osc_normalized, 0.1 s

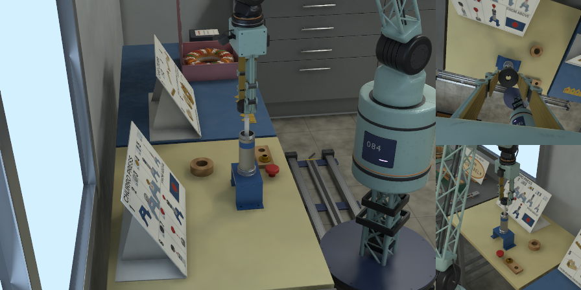R 661 -204 1175, 0 0 -100, -62 -78 0, 56. Base. Camera 2008 784 1993, -67 -55 -50, -63 78 -2

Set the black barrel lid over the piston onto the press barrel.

[0.000, 0.000, -0.031, 0.000, 0.000, 0.000, 0.47, 0.000, 0.000, 0.000]
